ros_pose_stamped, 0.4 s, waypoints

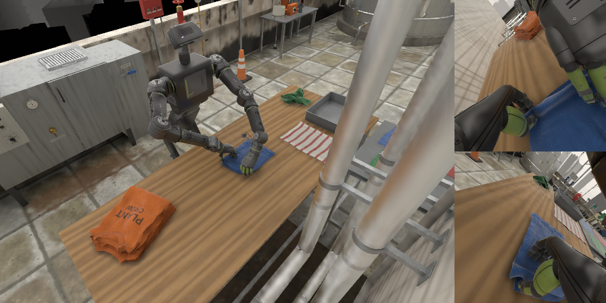R 420 -75 33, 1 2 -100, 6 100 2, 51, tips 15 14 125, 21 80 126, 4 80 125, -13 81 122, -28 83 109. L 577 -69 27, -1 0 -100, -10 100 0, 4, tips 17 -41 122, 21 -60 125, 4 -61 125, -13 -55 122, -27 -57 110. Base. Camera 1228 -813 1113, -54 49 -68, 70 71 -4
right_pose: {position: {x: 0.4204, y: -0.0750, z: 0.0328}, orientation: {x: 0.028, y: 1.000, z: 0.008, w: 0.006}}
right_gripper: {position: 0.0512}
right_thumb: {thumb_x: 0.0148, thumb_y: 0.0138, thumb_z: 0.1246}
right_index: {index_x: 0.0212, index_y: 0.0801, index_z: 0.1258}
right_middle: {middle_x: 0.0040, middle_y: 0.0799, middle_z: 0.1252}
right_ring: {ring_x: -0.0126, ring_y: 0.0807, ring_z: 0.1216}
right_little: {little_x: -0.0276, little_y: 0.0825, little_z: 0.1093}
left_pose: {position: {x: 0.5774, y: -0.0689, z: 0.0267}, orientation: {x: 0.050, y: -0.999, z: 0.000, w: 0.003}}
left_gripper: {position: 0.0043}
left_thumb: {thumb_x: 0.0170, thumb_y: -0.0413, thumb_z: 0.1220}
left_index: {index_x: 0.0215, index_y: -0.0602, index_z: 0.1250}
left_middle: {middle_x: 0.0040, middle_y: -0.0609, middle_z: 0.1253}
left_ring: {ring_x: -0.0129, ring_y: -0.0548, ring_z: 0.1217}
left_little: {little_x: -0.0275, little_y: -0.0567, little_z: 0.1095}
base: {forward: 0.0000, left: 0.0000, turn_left: 0.000}

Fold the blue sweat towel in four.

right_pose: {position: {x: 0.4207, y: -0.0796, z: 0.0454}, orientation: {x: 0.028, y: 0.998, z: 0.047, w: 0.004}}
right_gripper: {position: 0.0551}
right_thumb: {thumb_x: 0.0148, thumb_y: 0.0113, thumb_z: 0.1246}
right_index: {index_x: 0.0212, index_y: 0.0812, index_z: 0.1258}
right_middle: {middle_x: 0.0039, middle_y: 0.0820, middle_z: 0.1252}
right_ring: {ring_x: -0.0126, ring_y: 0.0821, ring_z: 0.1216}
right_little: {little_x: -0.0276, little_y: 0.0834, little_z: 0.1093}
left_pose: {position: {x: 0.5773, y: -0.0696, z: 0.0262}, orientation: {x: 0.050, y: -0.999, z: 0.000, w: 0.003}}
left_gripper: {position: 0.0000}
left_thumb: {thumb_x: 0.0186, thumb_y: -0.0637, thumb_z: 0.1113}
left_index: {index_x: 0.0203, index_y: -0.0445, index_z: 0.1189}
left_middle: {middle_x: 0.0044, middle_y: -0.0514, middle_z: 0.1212}
left_ring: {ring_x: -0.0128, ring_y: -0.0546, ring_z: 0.1217}
left_little: {little_x: -0.0275, little_y: -0.0574, little_z: 0.1095}
base: {forward: 0.0000, left: 0.0000, turn_left: 0.001}
